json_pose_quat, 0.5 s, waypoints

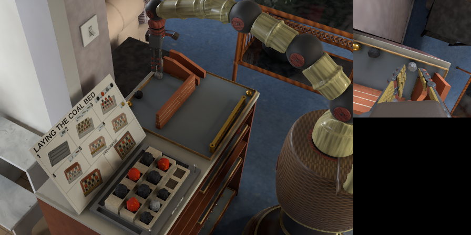R 786 -289 84, -1 1 -100, 10 -100 -1, 39. Base. Camera 297 1135 1369, 18 -65 -73, -96 -28 1
{"arm": {"position": [0.786, -0.289, 0.084], "rotation": [0.003, -0.999, -0.050, 0.004], "gripper": 0.039}, "base": [0.000, 0.000, 0.000]}

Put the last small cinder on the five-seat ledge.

{"arm": {"position": [0.786, -0.289, 0.037], "rotation": [0.000, -0.999, -0.050, -0.001], "gripper": 0.047}}
